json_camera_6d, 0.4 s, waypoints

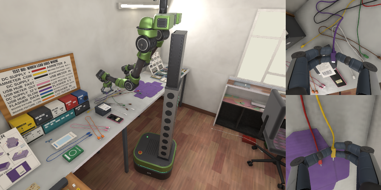R -213 -134 2070, -19 76 62, -79 -50 37, 5, tips 0 -12 127, 12 10 131, -12 10 130. L -378 -16 1603, -21 80 56, 92 -3 40, 8, tips 0 13 128, 12 -12 131, -12 -12 131. Base. Camera 1757, 2 -86 -50
{"right": {"position": [-0.213, -0.134, 2.070], "rotation": [-0.587, 0.416, -0.694, -0.786, -0.499, 0.366], "gripper": 0.005, "thumb": [0.000, -0.012, 0.127], "index": [0.012, 0.010, 0.131], "middle": [-0.012, 0.010, 0.130]}, "left": {"position": [-0.378, -0.016, 1.603], "rotation": [-0.336, -0.595, 0.730, 0.918, -0.032, 0.396], "gripper": 0.008, "thumb": [0.000, 0.013, 0.128], "index": [0.012, -0.012, 0.131], "middle": [-0.012, -0.012, 0.131]}, "base": [0.000, 0.000, 0.000]}

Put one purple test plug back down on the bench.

{"right": {"position": [-0.211, -0.115, 2.090], "rotation": [-0.588, 0.418, -0.693, -0.786, -0.500, 0.365], "gripper": 0.000, "thumb": [0.000, -0.006, 0.125], "index": [0.012, 0.004, 0.128], "middle": [-0.012, 0.004, 0.127]}, "left": {"position": [-0.378, -0.015, 1.603], "rotation": [-0.336, -0.595, 0.730, 0.918, -0.033, 0.396], "gripper": 0.000, "thumb": [0.000, 0.010, 0.126], "index": [0.012, -0.007, 0.128], "middle": [-0.012, -0.009, 0.129]}, "base": [0.000, 0.000, 0.000]}
